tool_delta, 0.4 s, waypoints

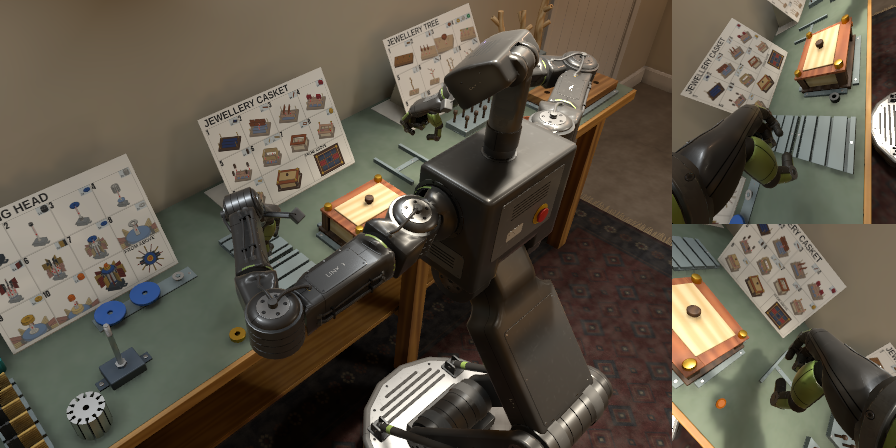R 216 932 1382, -1 100 0, -88 -1 48, 19, tips 17 23 107, 17 71 108, 7 44 74, -10 40 66, -22 39 59. L -155 965 1014, 1 100 1, -16 1 -99, 16, tips 17 -25 107, 18 -69 107, 6 -43 74, -10 -41 66, -21 -39 60. Base. Camera 1125, -1 67 75, 100 1 0

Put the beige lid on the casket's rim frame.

done
